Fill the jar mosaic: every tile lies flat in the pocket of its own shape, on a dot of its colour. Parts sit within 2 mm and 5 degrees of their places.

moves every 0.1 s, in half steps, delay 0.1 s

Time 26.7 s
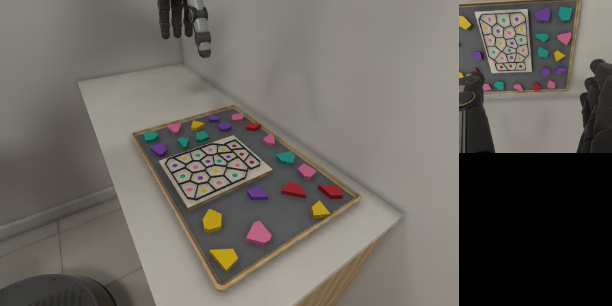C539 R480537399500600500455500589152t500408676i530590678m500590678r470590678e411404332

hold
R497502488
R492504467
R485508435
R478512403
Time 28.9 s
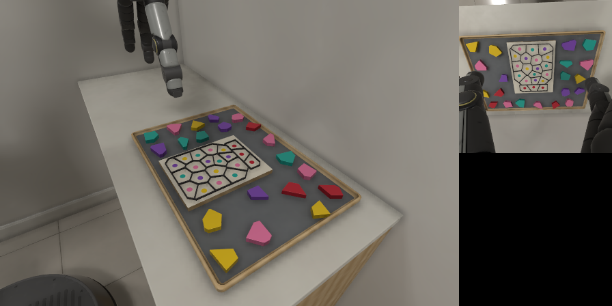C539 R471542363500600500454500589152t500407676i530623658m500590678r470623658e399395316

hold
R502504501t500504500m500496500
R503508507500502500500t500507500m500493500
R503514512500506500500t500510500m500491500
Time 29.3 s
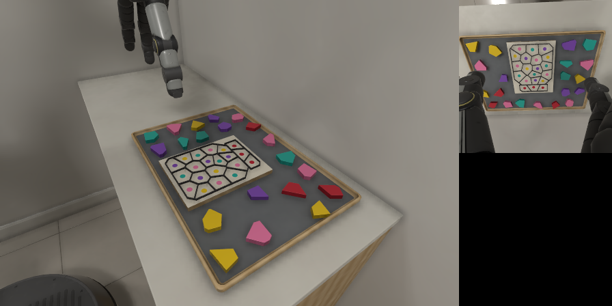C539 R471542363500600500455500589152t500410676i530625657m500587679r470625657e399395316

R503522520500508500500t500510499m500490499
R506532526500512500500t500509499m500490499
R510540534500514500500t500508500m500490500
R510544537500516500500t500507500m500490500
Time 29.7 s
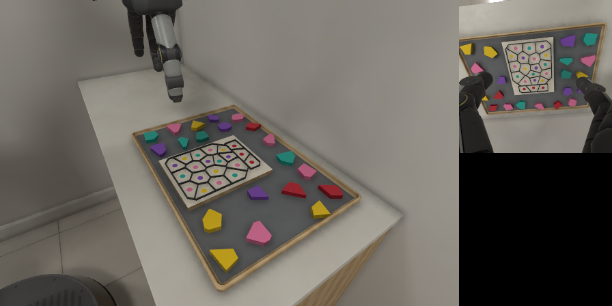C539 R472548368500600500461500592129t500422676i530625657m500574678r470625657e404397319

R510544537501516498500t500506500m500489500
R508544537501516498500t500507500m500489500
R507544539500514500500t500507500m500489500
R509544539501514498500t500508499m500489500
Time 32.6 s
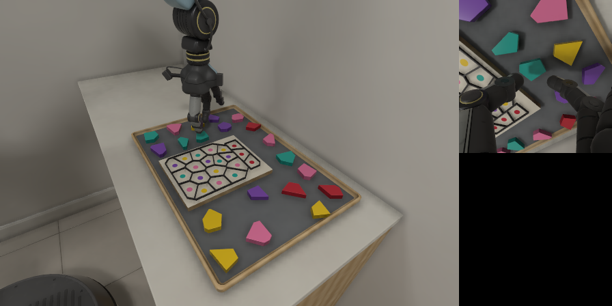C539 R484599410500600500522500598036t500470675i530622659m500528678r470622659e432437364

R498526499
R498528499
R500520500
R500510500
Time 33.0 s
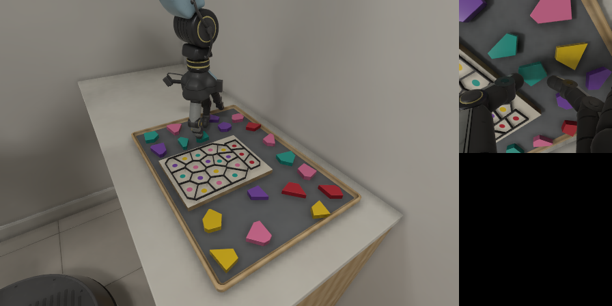C539 R483603410500600500522500598036t500470675i530622659m500528678r470622659e433439365

hold
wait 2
R500502500
R500506500
R500508500
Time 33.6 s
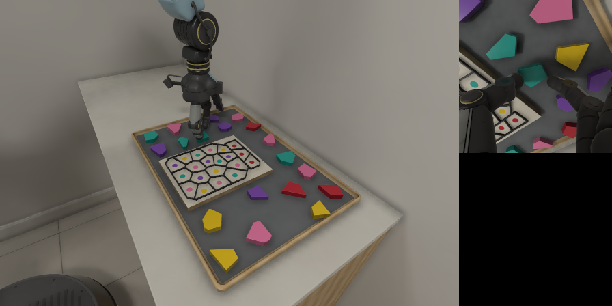C539 R483604410500600500522500598036t500469675i530622659m500528678r470622659e434440366

R500508500
R500508500
R500500500
Rt500499501
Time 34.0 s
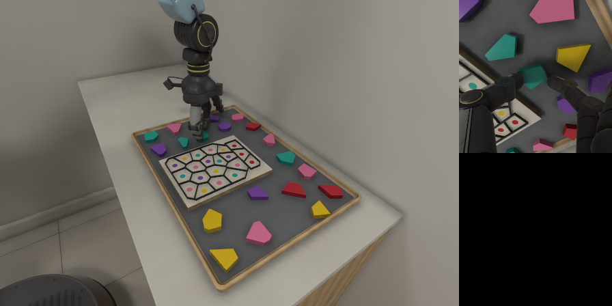C539 R483605410500600500522500598035t500470675i530622659m500528678r470622659e434441366

hold
Rt500499501
hold
Rt500498501
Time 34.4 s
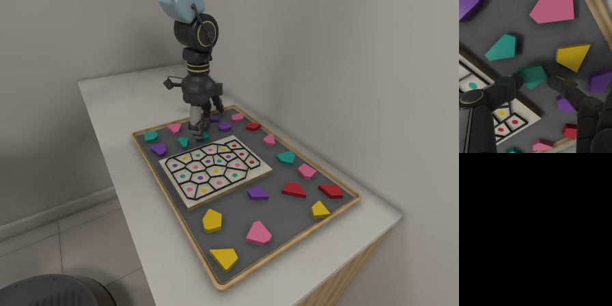C539 R483605410500600500522500598035t500470676i530622659m500528678r470622659e434441366

Rt500502500i500503497m500497500r500503497
Rt500505500m500495500
Rt500505500
Rt500505500i500503497m500495500r500503497
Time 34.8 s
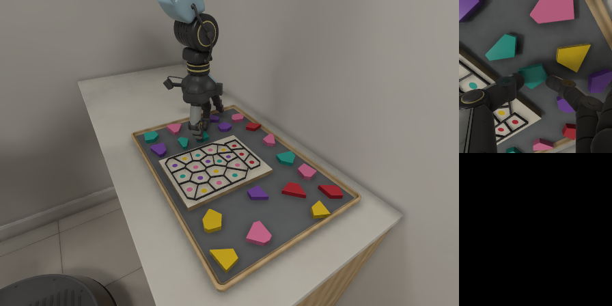C539 R483605410500600500522500598030t500472676i530621660m500525678r470621660e434441366

Rt500505500m500495500
Rt500505500m500495500
Rt500505499i500503497m500493498r500503497
Rt500510496i500499500m500485494r500499500
Rt500515494i500496503m500477491r500496503
R500502500i500494505r500494505
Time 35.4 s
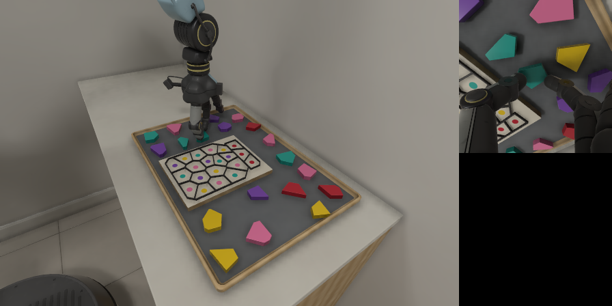C539 R483605410500600500522500598026t500474676i530619662m500524679r470619662e434441366

Ri500495503r500495503
Ri500497502r500497502
Ri500497502r500497502
Ri500493504r500493504
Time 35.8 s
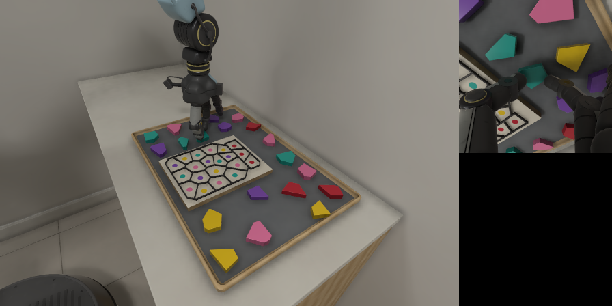C539 R483605410500600500522500598026t500474676i530610668m500524678r470610668e434441366

Ri500494503r500494503
R500500500
R500496500i500495503r500495503
R498488499i500493504r500493503
R499476494
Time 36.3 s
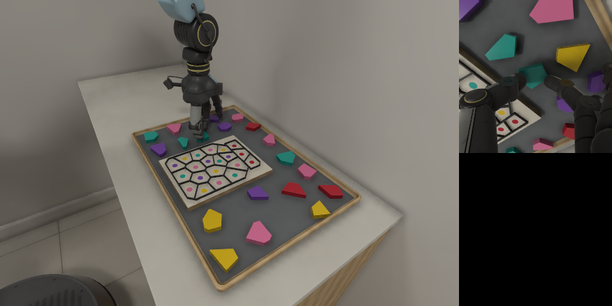C539 R483605410500600500522500598026t500474676i530603672m500524679r470603672e434441366

R499466487500498500500
R500462476500492500500i500499500r500497501
R500464458500488500500
R500470431500482500500i500499500
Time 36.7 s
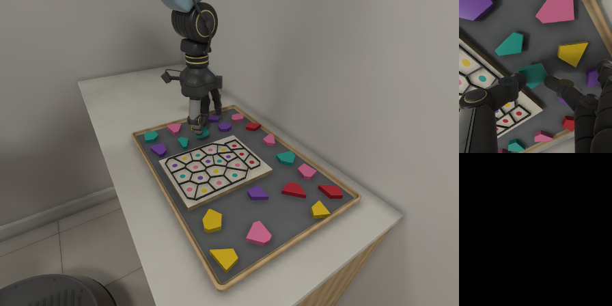C539 R483599408500600500519500598026t500474676i530597676m500524679r470596675e432436362

R499482416499478502500i500497501
R499494411499476502500
R500504424500480500500
R499508446500486500500
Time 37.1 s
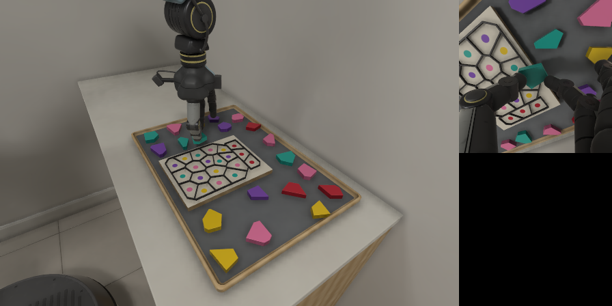C539 R483595392500600500504500600026t500474676i530595676m500524679r470595676e434429351

R499510470
R499510487499498502500
R500508497
hold
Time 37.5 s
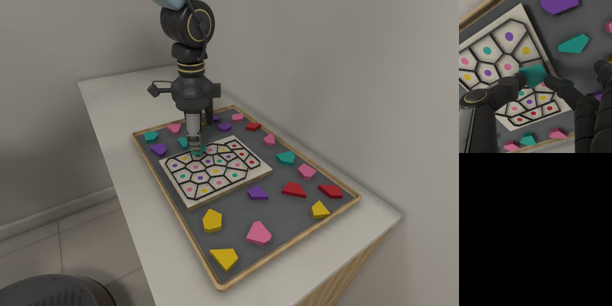C539 R483596384500600500498500600026t500474676i530594676m500524679r470595676e436428346

R500500500
hold
hold
R500508503t500514495m500479492
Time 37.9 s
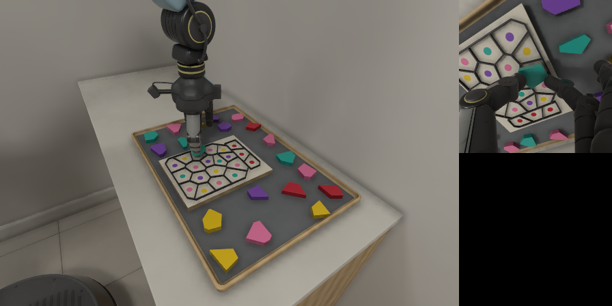C539 R483597384500600500498500600026t500474676i530594676m500524679r470595676e436429346

R500518503t500512496m500482493
R500520503t500511496m500484494
R502516501t500510497m500485495
R500512500t500509497m500486495
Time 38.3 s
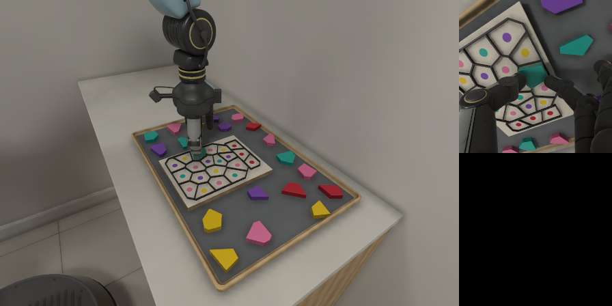C539 R483600384500600500498500600026t500474676i530594676m500524679r470595676e438431347

R500510500t500508497m500487495
Rm500488495
Rm500488496
hold
R500502500m500489496
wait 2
R500500500t500505498i500503499m500491497r500503499
R500498500t500498499i500515492m500500499r500513494
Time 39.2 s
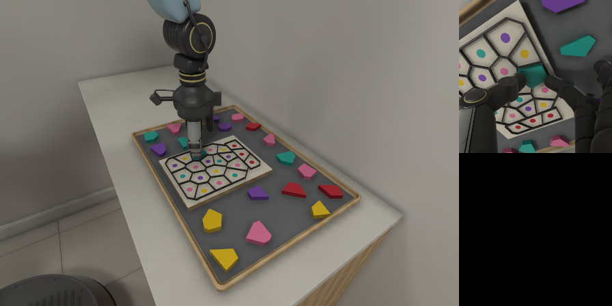C539 R483602384500600500498500600027t500474676i530594676m500524678r470595676e438432348

R500490500t500490500i500521487m500510500r500522487
R497482505t500487500i500521486m500514500r500521486
R484478523500498500500i500515489r500516489
R470480545i500509493m500506500r500510492
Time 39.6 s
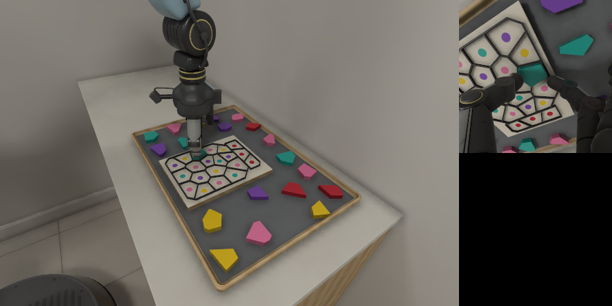C539 R483600385500600500498500600041t500467676i530614665m500531678r470614665e437431347

R454484571500498500500i500506495
R443488590500496500500i500504497
R438494598
R439500596500496500500
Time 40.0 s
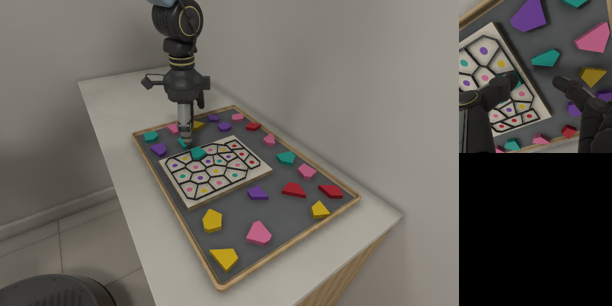C539 R474596399500600500496500600053t500461676i530624657m500537678r470624657e431429355

R446504582
R458506566
R470510545500498500500
R481512526
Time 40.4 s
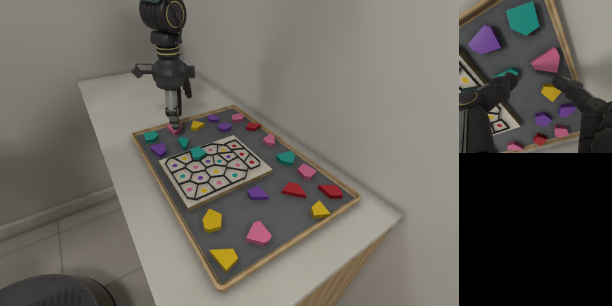C539 R463597416500600500494500600053t500461676i530625657m500537678r470624657e424431366

R492510511
R499506504
hold
hold
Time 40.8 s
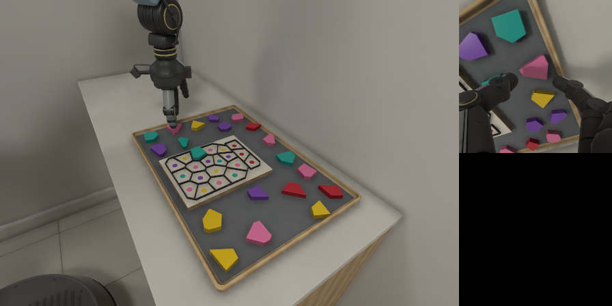C539 R461599420500600500493500600053t500461676i530625657m500537678r470624657e423433369

hold
R498512499t500501500m500498500
R497524498501498498500t500505500m500495500
R498528499
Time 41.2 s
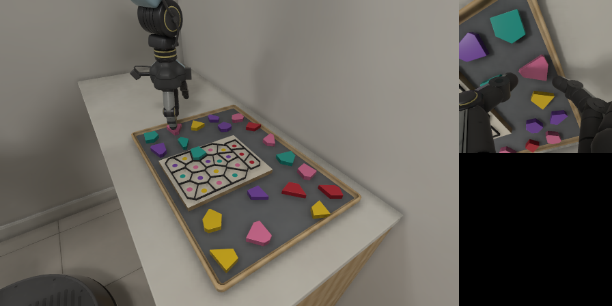C539 R460601420500600500493500600052t500461676i530625657m500536678r470624657e424433370

R498524499t500505500m500495500
R500518500t500505500m500495500
R500510500t500505500m500495500
Rt500505500m500495500
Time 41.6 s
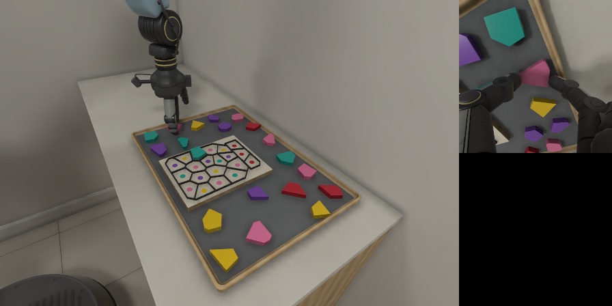C539 R460605420500600500492500600040t500467676i530625657m500530678r470624657e425436372

Rt500505500m500495500
R500502500t500505500m500495500
Rt500505500m500495500
Rt500505500m500495500
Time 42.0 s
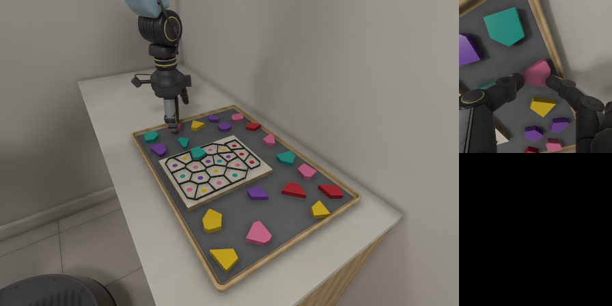C539 R460605420501600500492500600030t500472676i530625657m500526678r470624657e425437372

Rt500499500m500499500
Rt500505498i500498502m500492497r500498502
Rt500510497i500493506m500484495r500493506
Rt500514495i500493506m500479492r500493506
R501498498i500492506r500492506
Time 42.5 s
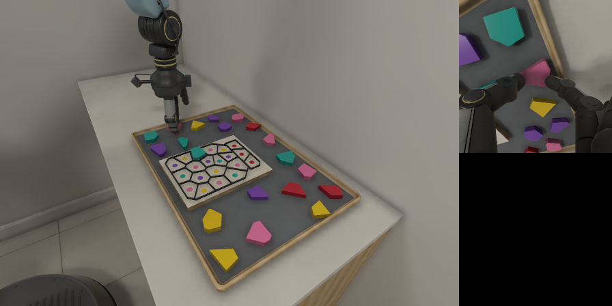C539 R460605420501600500492500600029t500472676i530621660m500525678r470620661e425437372

R501492498i500492506r500492506
R502480497i500492506r500492506
R505470493500498500500i500492505r500492505
R513464489500494500500i500492505r500492505
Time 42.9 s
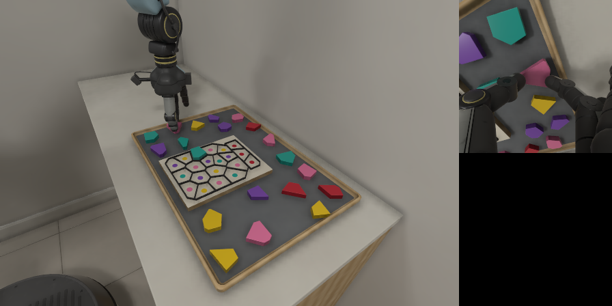C539 R461603420501600500492500600029t500473676i530611667m500525678r470611668e425435371

R522462479499490502500i500492505r500492505
R538468463499484502500i500492505r500492505
R555476451500480500500
R567486437500476500500e538496446
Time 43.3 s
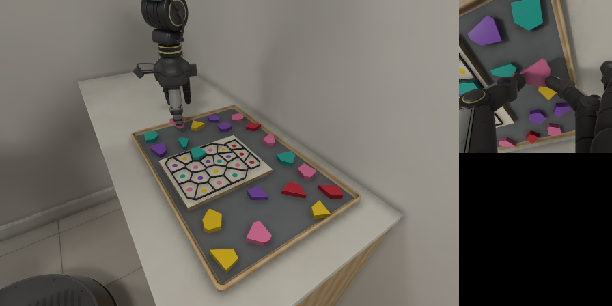C539 R467595414500600500483500599029t500473676i530602674m500525678r470601674e426431364

R577492430500474500500e543500440
R582496426500474500500e548506436
R582498426500476500500e549510434
R582500426500474500500e548512433
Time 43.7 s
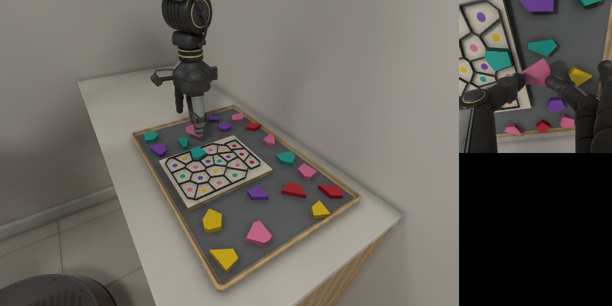C539 R483594399500600500465500594029t500473676i530600675m500525678r470599675e435430351

R579500426500474500500e546516435
R583500424500474500500e542516434
R579500426500474500500
R570504437501478498500
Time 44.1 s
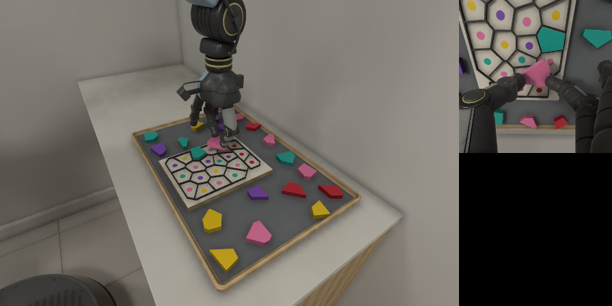C539 R500594383500600500447500585029t500473676i530600675m500525678r470599675e445434337

R555508451501482498500
R539510466498486499500
R522510479498492499500
R509510491
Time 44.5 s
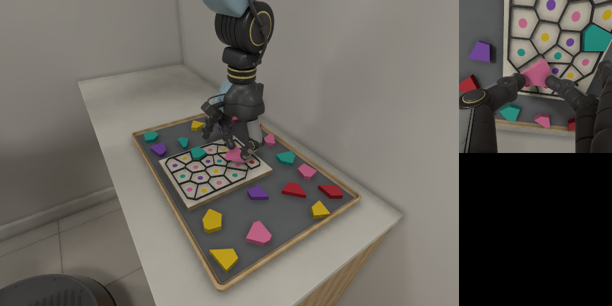C539 R510596373500600500437500577029t500473676i530600675m500525678r470599675e451438327

R502506497
hold
hold
R499500502500498500500
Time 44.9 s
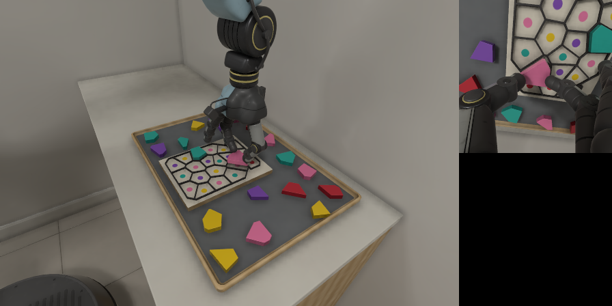C539 R511597373500600500436500577029t500473676i530600675m500525678r470599675e452439327

hold
R500500500
R500502500t500512496i500499500m500480493
R499510504t500511497m500483494
R498518506t500510497i500499500m500484495
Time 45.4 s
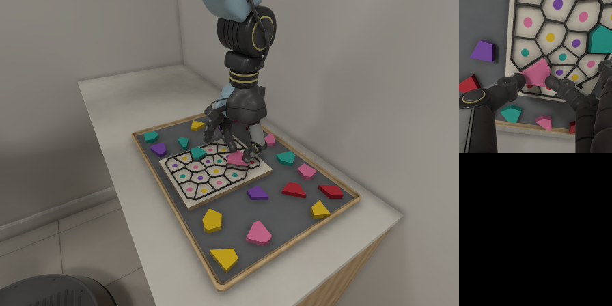C539 R511597373500600500436500577029t500473676i530599675m500525678r470599675e453440327

R499520504t500509497i500497501m500486495
R499516502t500508498m500487496
R500512500i500497501
R500508500m500488496
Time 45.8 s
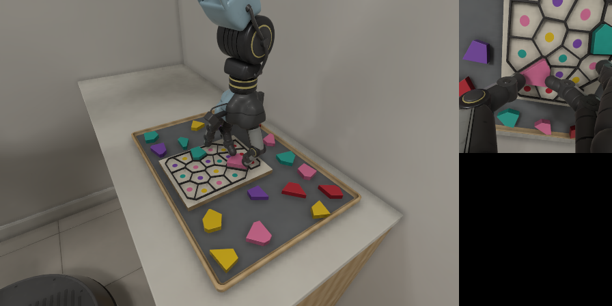C539 R511601374500600500436500577029t500472676i530596676m500525678r470599675e454442328

Rt500507498
R501502498
hold
Rm500489497
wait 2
R500500500t500506498i500503499m500491497r500502499
R500498500t500501499i500514493m500497499r500512493
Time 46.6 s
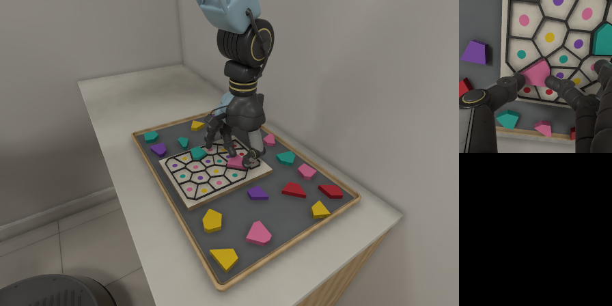C539 R511602374500600500436500576029t500472676i530595676m500525678r470599675e454442328

R501492498t500497500i500521487m500503500r500515490
R508484499500498500500t500495500i500523484m500506500r500520485
R530476496t500495500i500518487m500507500r500516487
R557476496500496500500m500504500
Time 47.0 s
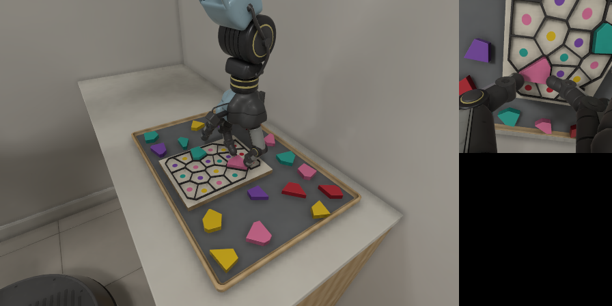C539 R512599374500600500435500576036t500469676i530617662m500528678r470617663e454442328

R586484493r500505496
R610490490500496500500
R621496488500494500500
R620500490501494498500
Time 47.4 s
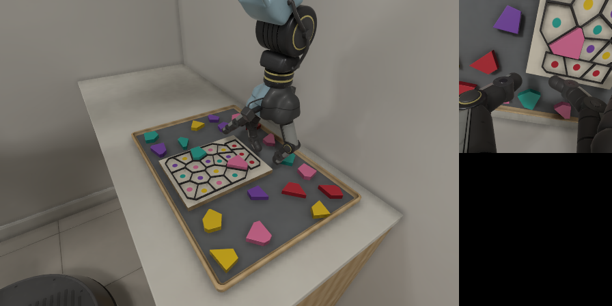C539 R532596372500600500433500574041t500467676i530625657m500531678r470625656e459448324

R603506490501494498500
R583508493
R557510496
R534510497500498497500
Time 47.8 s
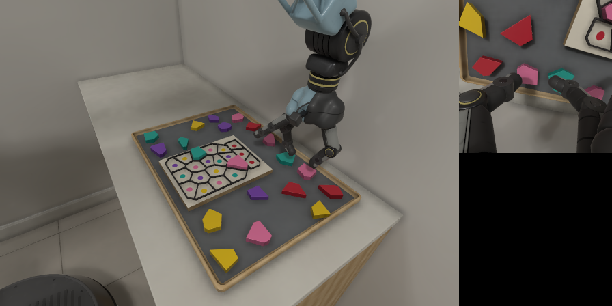C539 R552597370499600500430499572041t500467676i530625657m500531678r470625657e467464322

R516510499
R504508501
hold
hold
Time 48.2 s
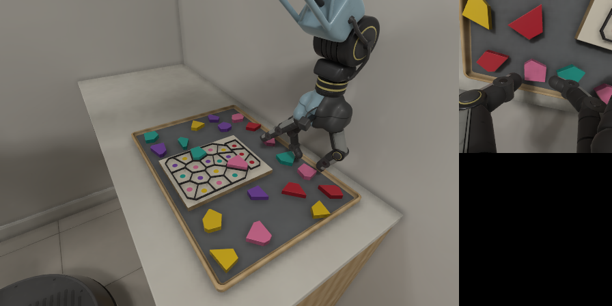C539 R555599370500600500430500571041t500467676i530625657m500531678r470625657e469469323

hold
hold
R499512504500498500500t500501500m500498500
R498524506t500505500m500495500
R498530506500498500500
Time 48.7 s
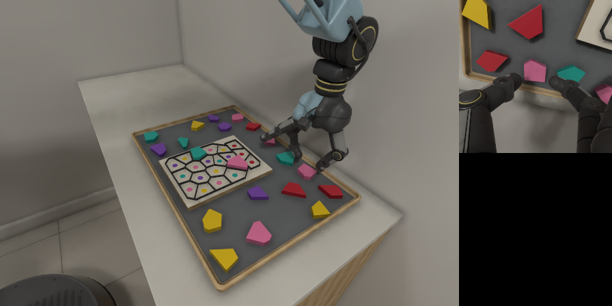C539 R555600370500600500429500571040t500467676i530625657m500531678r470625657e469470323

R499526502t500505500m500495500
R500518500t500505500m500495500
R500510500t500505500m500495500
R500504500t500505500m500495500
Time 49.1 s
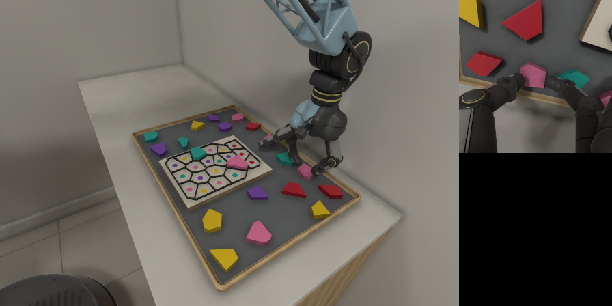C539 R555605370500600500429500570029t500472676i530625657m500525678r470625657e470473324

Rt500505500m500495500
Rt500505500m500501500
Rt500504500m500502500
Rt500504500
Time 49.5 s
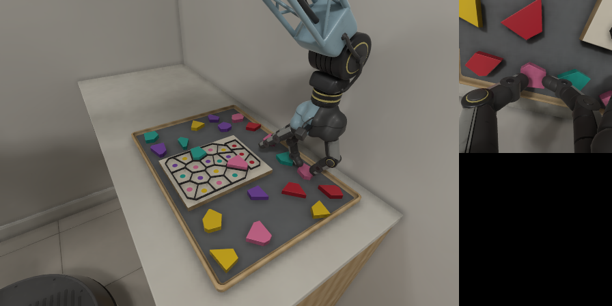C539 R555606371501600500429500570019t500478676i530625657m500521678r470625657e470473324

Rt500504500
Rt500502499m500495498r500499501
Rt500506497i500497503m500487496r500494505
R497502500t500511495i500493506m500480493r500493506
R497498500t500512495i500491508m500480493r500492506
